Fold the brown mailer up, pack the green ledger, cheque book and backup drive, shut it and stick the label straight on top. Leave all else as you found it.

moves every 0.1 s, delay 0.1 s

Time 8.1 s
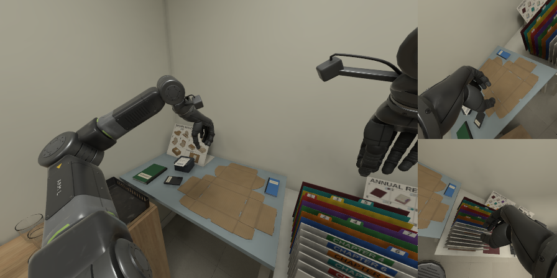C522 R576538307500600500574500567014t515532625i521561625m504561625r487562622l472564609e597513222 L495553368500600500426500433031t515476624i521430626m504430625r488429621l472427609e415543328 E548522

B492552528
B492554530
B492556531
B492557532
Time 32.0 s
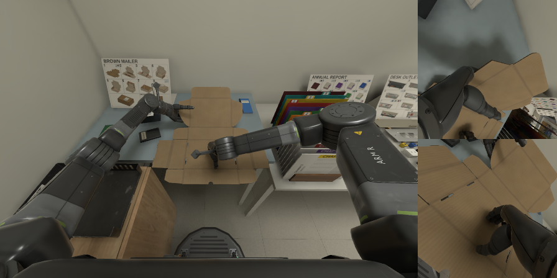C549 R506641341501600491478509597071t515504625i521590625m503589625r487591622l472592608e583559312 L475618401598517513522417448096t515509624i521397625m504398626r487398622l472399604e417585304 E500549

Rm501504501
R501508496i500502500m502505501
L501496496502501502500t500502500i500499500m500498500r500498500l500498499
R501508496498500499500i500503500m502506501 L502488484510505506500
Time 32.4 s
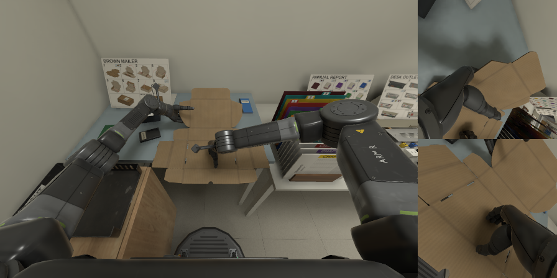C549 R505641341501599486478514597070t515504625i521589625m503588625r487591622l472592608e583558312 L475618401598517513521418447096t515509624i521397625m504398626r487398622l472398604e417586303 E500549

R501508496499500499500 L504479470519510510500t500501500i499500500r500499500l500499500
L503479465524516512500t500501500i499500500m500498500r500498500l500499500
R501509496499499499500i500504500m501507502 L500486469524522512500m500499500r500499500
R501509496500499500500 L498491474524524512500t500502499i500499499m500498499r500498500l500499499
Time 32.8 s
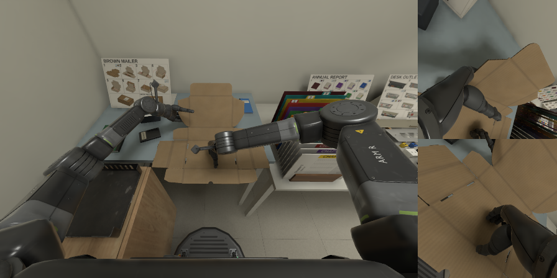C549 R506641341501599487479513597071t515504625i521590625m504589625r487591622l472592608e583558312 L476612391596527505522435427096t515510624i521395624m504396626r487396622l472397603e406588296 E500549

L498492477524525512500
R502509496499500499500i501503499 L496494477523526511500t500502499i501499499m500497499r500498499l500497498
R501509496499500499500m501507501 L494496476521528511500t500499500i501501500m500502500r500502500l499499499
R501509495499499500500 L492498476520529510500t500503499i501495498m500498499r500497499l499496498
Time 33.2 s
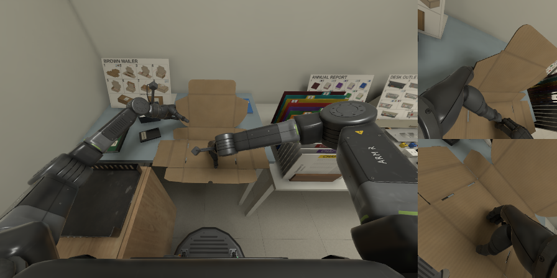C549 R506641341500599490478510597072t515504625i521592626m504590625r487591622l472592608e583559312 L474610381589543487504463407096t515512623i520395624m504394625r487394622l473399604e400589292 E500549

R501509495499499500500i500499501 L492498477520529510500t499500500i501498499m500503500r500502500l499499499
R501508495499500500500i500498501m502507502 L493501477519530511500t500504498i501491496m500496499r500496498l499494496
R501508495499500500500m502507502 L493503477517530512500t500501500i500496498m500502501r500502500l500499499e499492505
R502509496499499500500i500497500e499503500 L492505477515531513500t500503499i500493497m500495499r500496498l500495497
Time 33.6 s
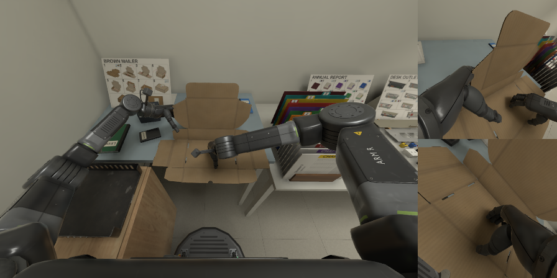C549 R506641341501600493479507598073t515504625i521593625m504590625r487591622l472592608e583560312 L469610370569564467464492407096t515513622i521394624m504394624r487394621l472397602e399588291 E500549

R501509496499499500500e499503500 L492506478514531513500t500503498i500491495m500496498r500496498l500496498
R501509496499500500500i499497500e499504500 L493514481513531514500i501491495m500495498
R501509496499500499500 L494522486512530515500t500501499i501493495
R501508496499499499500 L496528491510524514500t502501500i501497496
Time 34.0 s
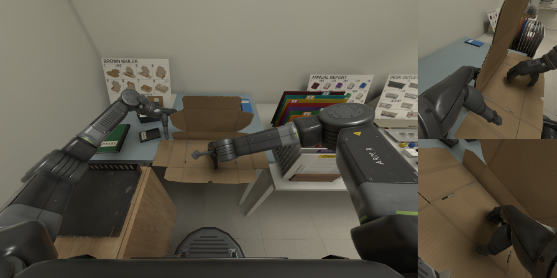C549 R506642341500600496479504598072t515503625i521590625m504591625r487591622l472592608e583560312 L464615361539583459428499430096t515517620i521385620m504389623r487389619l472391599e399585294 E500549

R501508497m502506502 L498530495508515510500i501497496
L500524497505507506500t501500500
Lt498500500i500504500
Ri501500500 Li500506503
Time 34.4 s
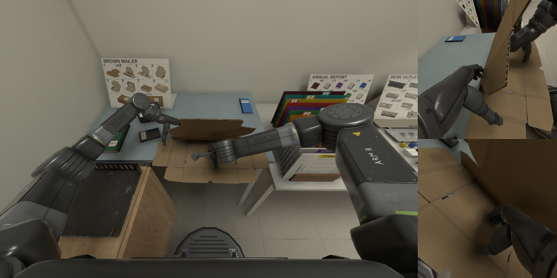C549 R505642341500600498479502598072t515503625i521590625m504591625r487591622l472592608e583560312 L462626359516591463414494450096t517518620i522380615m504387622r487388618l472391599e403586296 E500549

Rm501507503 Lt499500500i500507504
Li500508505
Ri500501500 Li499509505
Rm501507502 L499492503496494496500i499509505
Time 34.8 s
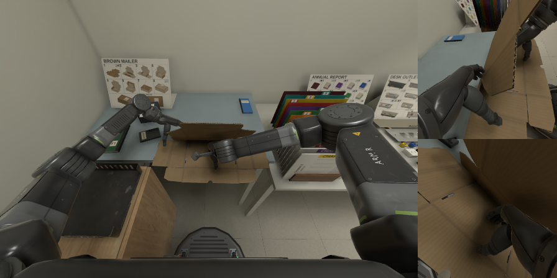C549 R505642341500600498479502598072t515503625i521590625m504591626r487591622l472592608e583560312 L462627359515592463414494450096t515518620i522383617m504388623r487388618l472391599e403586296 E500549

L499482507492487491500t500499500i499504502m500501500l500501500
Rm501507501 L501480511490479487500i500504502r500501501
L504485512489474485500t500495502i501500500m500502501r500504503l500504503
L506493512488472485500t500492503i501502501m500502501
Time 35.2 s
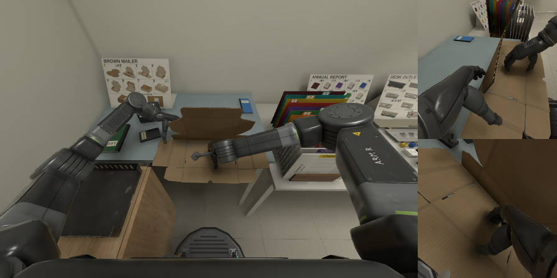C549 R505641341500600498479502598072t515503625i521590625m504590626r487591622l472592608e583560312 L463622361528587459420497439096t515517621i520388620m504389623r487388618l472392600e402586295 E500549

L507497512486471487500t500493502l500503502e492509488
Rm501507501 L508499512484471489500t500495501m500502500r500502501
L509500513484471490500t500497500
L510502513483472491500t500497501i500502501
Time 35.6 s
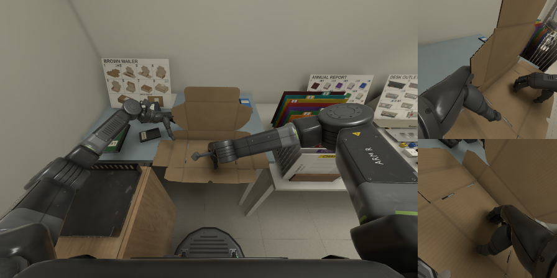C549 R506642341500600498479502598072t515503625i521590625m504591625r487591622l472592608e583560312 L467619367563568464456494411096t516509623i521390621m504391623r487392621l472397603e399590290 E500549

L510502513482472490500t500504500i500501501m500501502
L509502513481473490500i500502502m500502502
L508503512479474489500t500503500i500503502m500503502r500501500l499498499
L507502513479475489500t500501500m500501500
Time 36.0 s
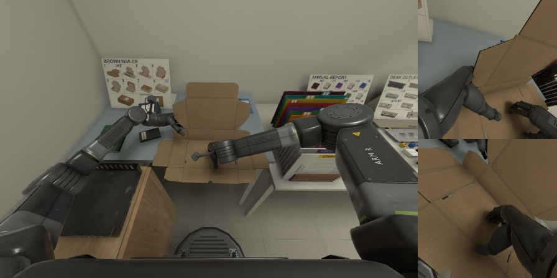C549 R506642341500600498479502598072t515503625i521590625m504591625r487591622l472592608e583560312 L471619373584550478491473404096t515511623i521391622m504392625r487393622l473398604e398592288 E500549

L507503513478475489500t500494502i500503501m500502501r500502500e501498503
L506502515478474489500t500499500i500502501m500501500e502496505
L505504515479475489500t500496501i500501500l499500500
L496508511486491497500t500502500i500502501
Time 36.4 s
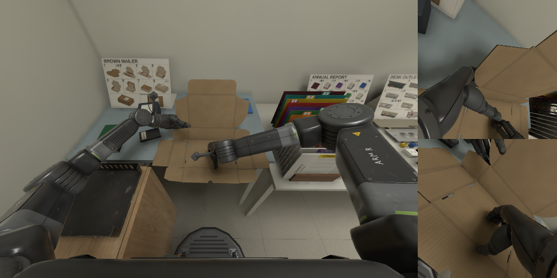C549 R506642341500600498479502598072t515503625i521590625m504591625r487591622l472592608e583560312 L474619380595532499518445419096t516509624i521394624m504395626r487395622l474397603e398591289 E500549

L482513505496513507500m500501500
L469515503502527513500l495499500
Rm501505502 L463511504505532515500t500498501l495500500
L469506502508531519500t499496501r500503500l499500500
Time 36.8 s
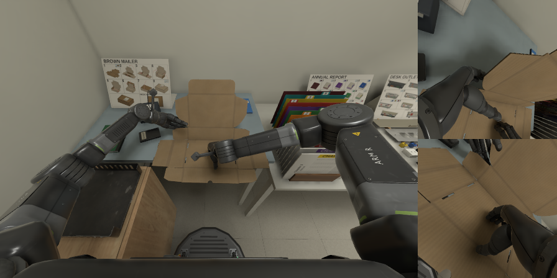C549 R505642341500600498479502598073t515503625i521590625m504592625r487591622l472592608e583560312 L469622383593536493518438424096t516510624i521397625m504396625r487395622l474399604e402588294 E500549

L479509497509526524500t500492502i500503501m500501500r500506500l501503501
L485512493511521528500t500497501i500502501m500502500r500502500l501498499
L489514491513518530500t500499500i500504501m500504500r500503500l501499499
L492511493510513523500t500501499i500502500m500505500l500498499
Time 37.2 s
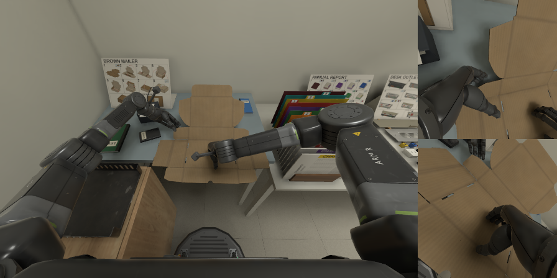C549 R505642341500600498479502598072t515503625i521590625m504590625r487591622l472592608e583560312 L456628381564568463501451413092t515504625i521398626m504397625r487400622l472400604e407581301 E500549

L497504497505506511500
L499501499l500501501
Ll500500501
Lt500495501i500494499m500501500l500502501
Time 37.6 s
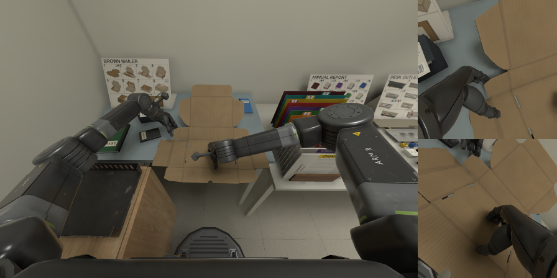C549 R506642341500600498479502598072t515503625i521590625m504591625r487591622l472592608e583560312 L453632380543583464500460408087t515505625i521405627m504401625r487401622l472397603e405580301 E500549

Lt500484502i500499500m500504500l500503502
Lt500501500i500497499m500499500
Lt500502500i500498500m500499500
L500500501t500509499
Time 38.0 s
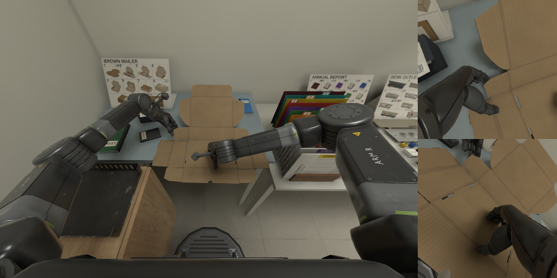C549 R506642341500600498479502598072t515503625i521590625m504591625r487591622l472592608e583560312 L453632380543582464500460408078t515496626i521402627m504404625r487401622l472401605e405580300 E500549

Lt500504499i500497498m500499500
L501499500i500501499
hold
L500500499500503502500t500498500i500502500m500502500r500503500l500501500
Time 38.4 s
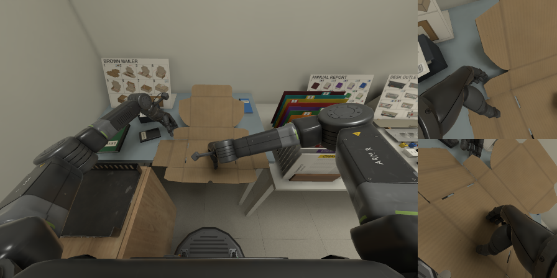C549 R506642341500600498479502598072t515503625i521590625m504591625r487591622l472592608e583560312 L453632380544582464500460408088t515504625i521401625m504401626r487401622l472401605e406580301 E500549

L501502500502515508500t500497501i500502501m500501500l500502501
L503502498504523514500t500489501i500506501m500503500r500502500e513489512
L506494490506512513500t500498500i500502500m500501500l500496498
L507486480508495509500t500492501i500505501m500502500l500501500
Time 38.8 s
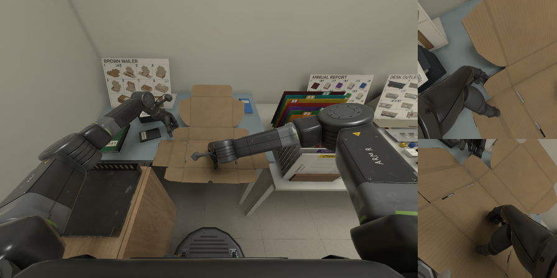C549 R506642341500600498479502598072t515503625i521590625m504591625r487591622l472592608e583560312 L453633379528587460488462409082t515501625i521404626m504403625r487403622l472402606e409578303 E500549

L508483473510487507500t500505499i500497499m500500499r500501500
L518486467513486507500i500499500m500501500r501500500l500502501
L530493461516486507500i500499499m500499500r501500500l500502501
Rm501507502 L540500463517489505500r500499500
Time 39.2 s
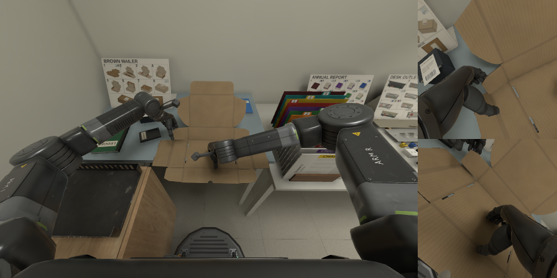C549 R506642341500600498479502598072t515503625i521590625m504591625r487591622l472592608e583560312 L457628370520595476504475403081t515500625i520403625m504404625r487404622l472403606e398576297 E500549

L545507470515494503500r499500500l500501500
L545512483509498501500i501502500
Rm501506501 L543515496l500500501e529513514
L534517507500501500500i501502501
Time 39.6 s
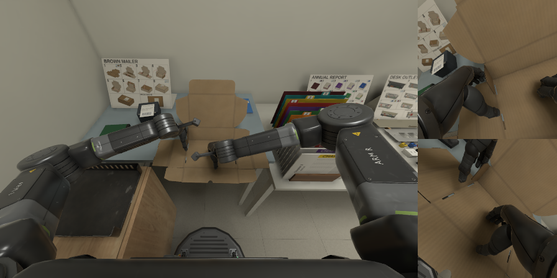C549 R506642341500600498479502598072t515503625i521590625m504591625r487591622l472592608e583560312 L473630359516599499516497401084t515502625i520403625m504404625r487403622l472404606e400582296 E500549

L527517512
L515512509i501501501l500499500
L506504504
L500500501
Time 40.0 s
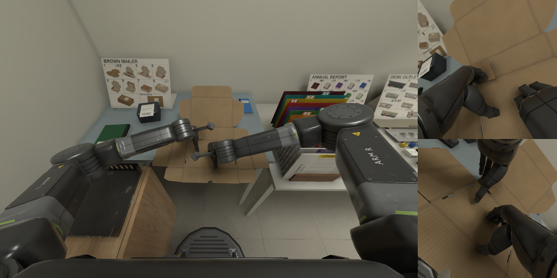C549 R505642341500600498479502598072t515503625i521590625m504591625r487591622l472592608e583560312 L485636362516599499515497401083t515502625i521405626m504403625r487404622l472404607e410586301 E500549

Rm501505502
Li500499500
L499499500
L493493494i500499499
L485484487i500499499
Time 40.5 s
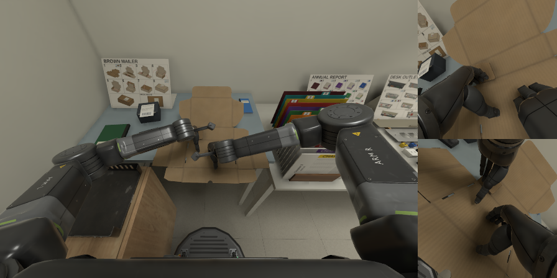C549 R505642341500600498479502598072t515503625i521590625m504591625r487591622l472592608e583560312 L485636362516599499515497401083t515502625i521405626m504403625r487404622l472403606e411586301 E500549

L477477486501501501500i500499499
L474474488503502501500
L477467490508507503500e472481489
L484461491512512505500t500502500i500499500r500499500l500499499
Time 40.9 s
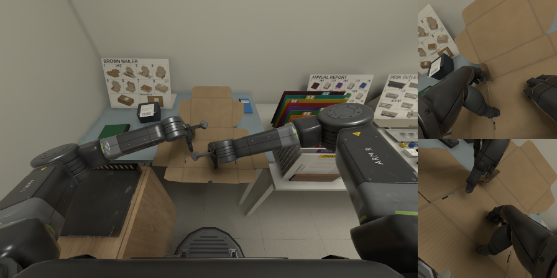C549 R505642341500600498479502598072t515503625i521590625m504591625r487591622l472592608e583560312 L478630358515599501514498401083t515502625i521404625m504403625r487404622l472403606e401582297 E500549

R501503497 L493467495511520506500
R501497497 L503483498507527506500m500499500
R501489498 L509493500503531506500t500501500i499498501m500498500r500498500l499496498
R501480499499500500500t500501500i500499500m500503500r500499500l500498501 L512498501501533506500
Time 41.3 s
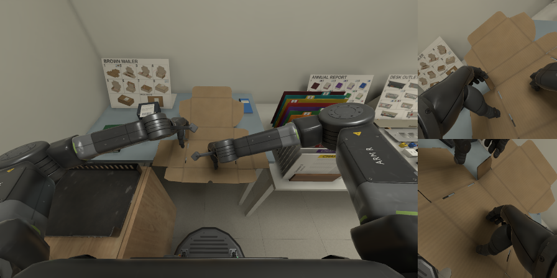C549 R506641340501600496479504598074t515503625i521591625m505594627r487591622l472592608e583560312 L473616355509599513486514402086t515504624i522403625m504403625r487403622l473405607e392575293 E500549

R503479493507501501500t500503500i500497500m499493499r500497500e506491498 L514499501501534506500t500502500i500498500m500498500r500497500l499495498e498484504
R506484486518502503500t500504500i500495500m499492499r500496500l500497501e508501497 L514499500501534506500t500502500i500499500m500498500l499495498
R508490482524503504500t500504500i500495500m499491499r500495500l500496500 L514499500501534507500t500503500i500498500m500497500r500498500
R508491481525503504500t500504500i500495500r500495500l500496500 L514500500501534507500m500498500
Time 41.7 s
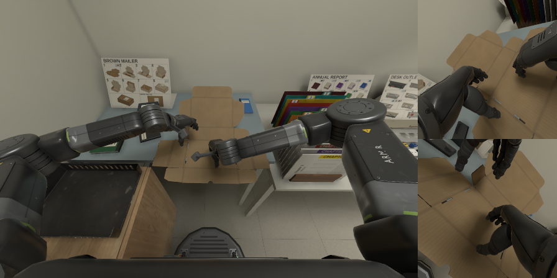C549 R507634338499600507480493598068t515506625i521588625m504591626r487589622l472589609e586557310 L478616355506599510440511421090t515506624i521401625m504401625r487400622l472402605e392569293 E500549

R507492481526503504500t500504500i500495500m500495500r500495500l500496500 L514500501501534506500t500502500i500498500m500497500r500497500l500498499
R507492481526503504500t500505500i500495500m500494500r500495500l500496500 L513500501501534506500i500498500l500498499
R506493480526503505500i500495500r500495500l500495500 L513499500501535506500t500502500m500497500r500497500l500498499
R506494479526503505500t500505500i500495500m500493500r500495500l500495500e496543490 L514500499501534506500i500499500
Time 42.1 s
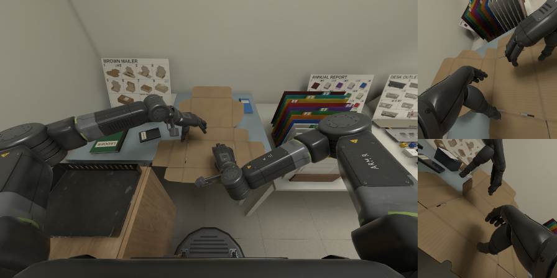C549 R510630332494590542485457589057t515510625i521581625m504584626r487583622l472584609e586567309 L483616356501600510409505458096t515509624i521397625m504398625r487397622l472399604e397565299 E500549

R506500473529502505500t500509500i500495500r500495500l500496500e498558480 L516512499501523505500m500499500
R507508464531501504500t500504500i500495500m500494500r500495500l500496500e497566471 L519528499500510502500
R504515454525500503500t500504500i500495500m500494500r500495500l500496500e498565464 L515539498
R501520450514500502500t500501500i500499500m500499500l500497500e501558459 L509542498500500500500
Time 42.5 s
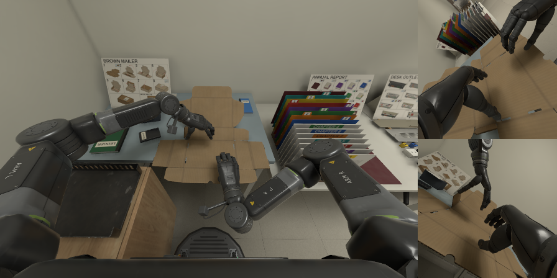C549 R512629323491566574491425566043t515518625i521575625m504577626r487576622l472578609e585588302 L490622356498599510400499491096t515510623i521397625m504396625r487396622l472398603e406568304 E500549

R500528464t501511498i500495499m500497499e505545460 L504537499
R499536484502500501500t500503500i500499500e508533464 L501531499501500500500
R500528504t500507499i500495499m500496499e510518475 L500523500
R501511516t499497500i500501500m500499500e511506486 L500516500
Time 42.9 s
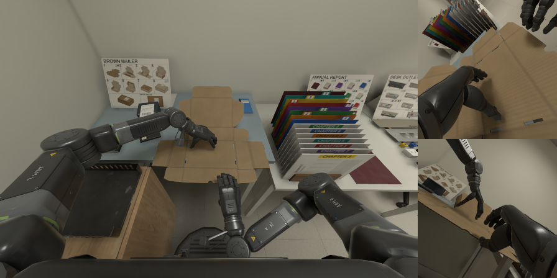C549 R512640309490556582493417556032t516525624i521571625m504573625r487573622l472575609e586608286 L492638357498599510400499491096t515510623i521397625m504396625r487396622l472398603e410576304 E500549

R501500521t500498500e512500493 L500513499
R501498521e510499494 L500511499
R500499514e506500496 L499511499
hold
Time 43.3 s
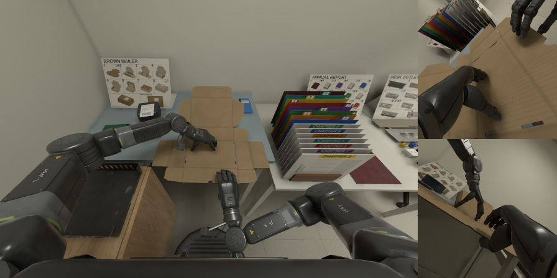C549 R512643317490556582493417555034t515522624i521571625m504572625r487573622l472575609e591609282 L493642357499599512400501491096t515510623i521397625m504397625r487396622l472398603e411579304 E500549

Lm500498501
R501499501
R501498501
R500489501499500500500e506500495 Li500499500m500497502
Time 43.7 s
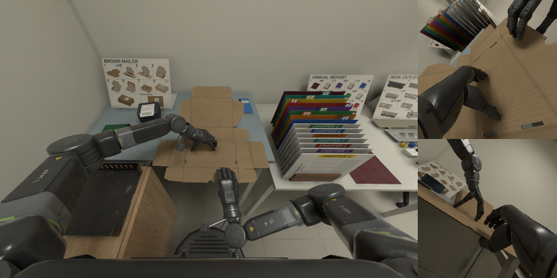C549 R513643319490556582493417555035t515522624i521572625m504572625r487573622l472575609e591609282 L493643357501599512400502491096t515510623i521397625m504397624r487396622l472398603e411579304 E500549

R500477503497500499500e511498494
R501469507496500499500t499500500e511492500 Lt501499500m499497502
R501468512496500500500t499503500e508488508 Lm499496501
R501471519496500500500e506485512
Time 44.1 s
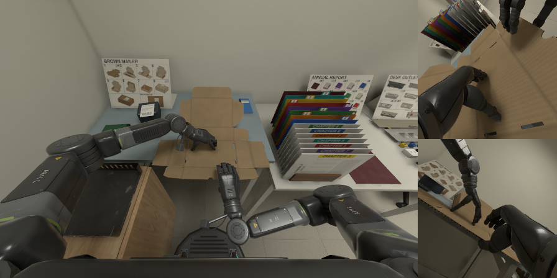C549 R513634321490559580492420559041t515516625i521572625m504572625r487573622l472575609e595608281 L493642358501599512400502491096t515511623i521397625m504398625r487396622l472398603e411579304 E500549

R500476525496500500500t500509499e505484513 Lt501499500
R500482531496500500500t501512499e504483514 Lt501501499i501499500m500496501
R500488535494500500500t502515499 Lt501504498m501496501
R500496536492500499500t503516499
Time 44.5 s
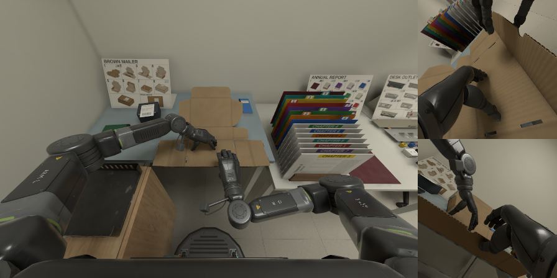C549 R513626330490565576492424564044t512513625i521572625m504572625r487573622l472575609e597602286 L493642358501599512400502490096t515510623i521396625m502397625r487396622l472398603e410579304 E500549

R500502535491500499500t504517498 Lt500503499m502496501
R500507531490500499500t504516498e499487511 Lt500499502m503497501
R501509526491500499500t504514498e498489510 Lt500498502i501501500
R501508518 Lt500497502m504498501
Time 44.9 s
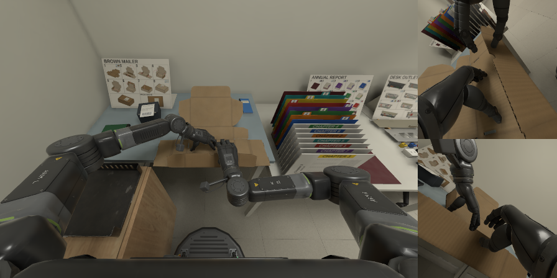C549 R512627343491575566490434574032t515524624i521572625m504572625r487573622l472575609e598596290 L493643358501599513401502490096t515513622i521395625m502395625r487396622l472398603e410579304 E500549

R501505508498500500500t502506499 Lt500496501i500499499m503497500
Rt501503499 Lt500491502i499501500m502501500
R502501501t501501499 Lt500486504i499504502m501503501
R504497492504500500500t500499500 Lt500480504i499509503m501507501
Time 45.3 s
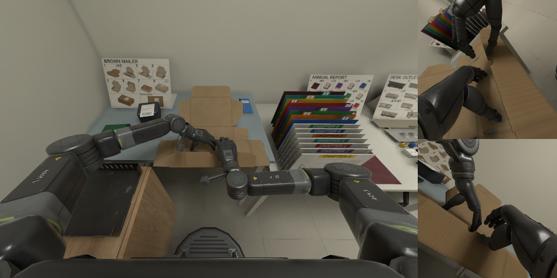C549 R512629345491577563490436576027t517530623i521572625m504572625r487573622l472575609e597594292 L492643358501599512401502490096t515512623i521395624m503394625r487396622l472398603e410579304 E500549

R507492481508500501500t500497500 Lt500483504
R511492473510501501500t498495501e510506488 Lt500490503i500505502m502505501
R514495471510501501500t498494501 Lt501495502i500502501m502503501
R515500472509500501500t498495501 Lt501498500i500501500
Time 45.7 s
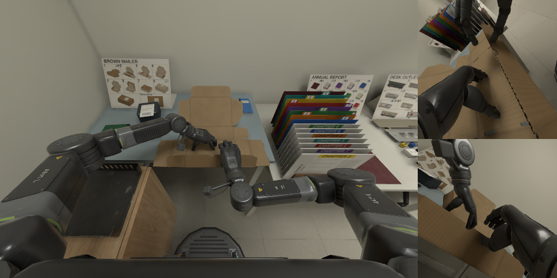C549 R515625337491569572491428569031t517526623i521572625m504572625r487573622l472575609e600596288 L493642358500599512400501490093t514506625i521399626m502396625r487396622l472398603e411579304 E500549

R515505472507500501500t498496501 Lt501499500i500499500m502501501
R515509474505500501500e511506484 Lt501500500
R514512477504500500500e509504486 Lt501500500
R509510485 Lt501501500i500499500
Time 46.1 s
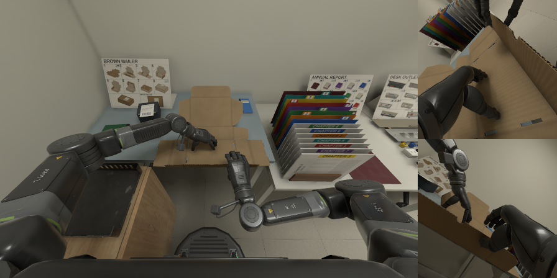C549 R522627326490562578492421561036t515521625i521572625m504572625r487573622l472575609e605599281 L493642358500599512400501490095t514507624i521398625m502396625r487396622l472398603e411579304 E500549

R504505494
Rt500501500
hold
Lt501501500
hold
R500500501
R500500502
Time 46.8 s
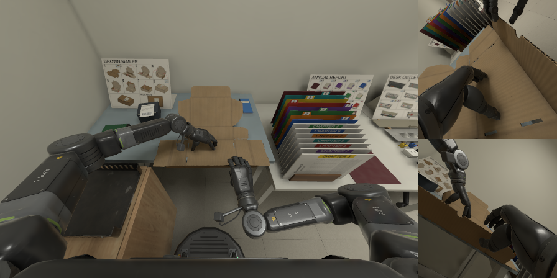C549 R523629323490561579492421561035t515522625i521572625m504572625r487573622l472575609e606600279 L493643358500599512400501490096t514508624i521398626m502396625r487396622l472398603e411579304 E500549

hold
R500500501
hold
hold
R517486507491499502500t500496500i500505501m500505501r500504500l500504500
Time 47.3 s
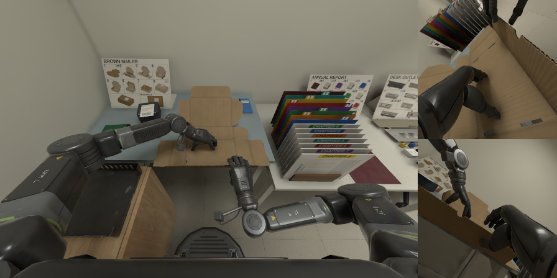C549 R523629324490561579492421561035t515522625i521572625m504572625r487573622l472575609e606600279 L493643358500599512400501490096t514508624i521398626m502396625r487396622l472398603e411579304 E500549

R534474514482498503500t500497500i500503501m500503501r500502500l500502500
R541470523476497504500t500492500i500508500m500508500r500507500l500507500e548436488
R537477529474498503500t500498500i500501500m500501500r500501500l500501500e538436489
R532482535474500503500t500494500i500505500m500506500r500506500l500506500e526445491
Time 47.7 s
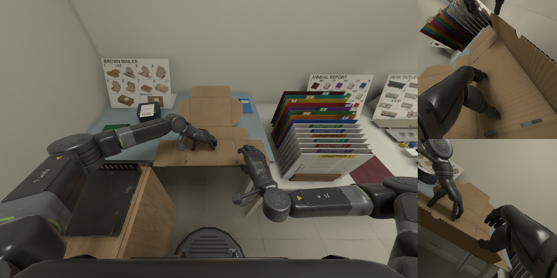C549 R536621330485579560493439579046t515517625i521577626m504577626r487578622l472580610e620583276 L493642358500599512400501490096t514508624i521399626m502396625r487396622l472398603e410579304 E500549

R527487539473501503500t500491500i500509500m500509500r500509500l500509500e515456496
R524490543474500503500t500496500i500504500m500504500r500504500l500504500e506464503
R521492549475499503500t500494500i500506500m500506500r500506500l500505499e497469514
R518496556477499503500t500491500i500509500m500509500r500509500l500507498e488475525
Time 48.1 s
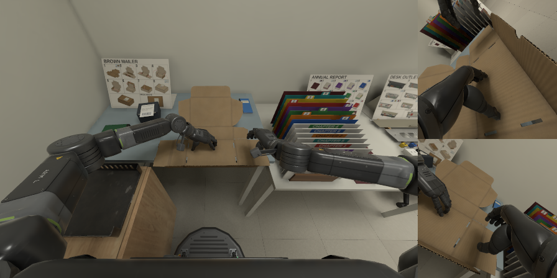C549 R547617346482595527494472596059t515510625i521584626m504584626r487584622l472586610e627564274 L493643358500599512400501490096t514508624i521399626m502396625r487396622l472398603e410579304 E500549

R512500561480499502500t500488500i500512500m500512500r500512500l500511497e479481535
R508502563482498502500
R506503559484498502500
R506503554487498502500
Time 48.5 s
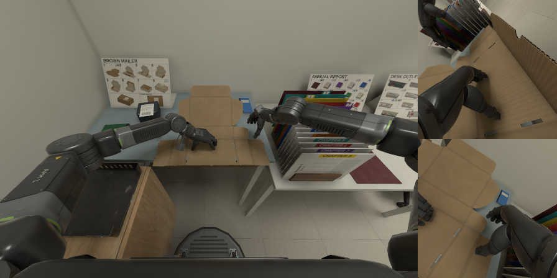C549 R552616371478598498492500600082t515499625i521595626m504595626r487596622l472596607e619555287 L493642358500599512400501490096t514508624i521399626m502397625r487396622l472398603e410579304 E500549

R504503533492499501500
R501503511
hold
R500501497500500500500
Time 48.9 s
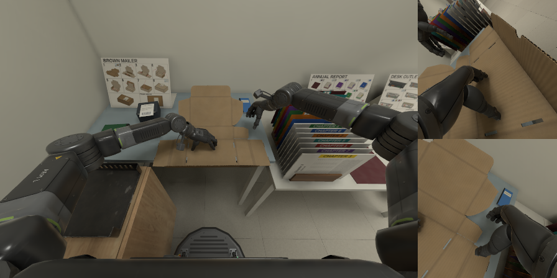C549 R554617382477597488491510599083t514498625i521596626m504596626r487596622l472596607e609555297 L493642357500599512400501491096t515508624i521399626m503397625r487396622l472398603e410579303 E500549

hold
hold
R499500500
hold
R500506503496499500500
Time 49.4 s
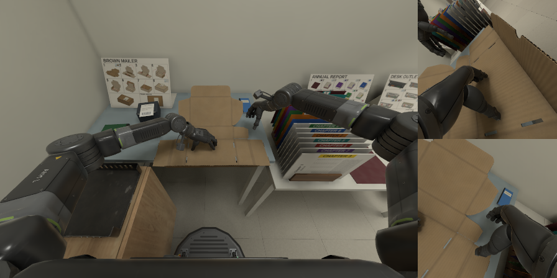C549 R554617382476596488491510599083t515498625i521596626m504596626r487596622l472596607e609555297 L493642357500599512400501491096t514508624i521399626m503397625r487396622l472398603e410579304 E500549

R500520511489498501500
R498531514483496502500
R496537502481495501500
R495533487484496499500
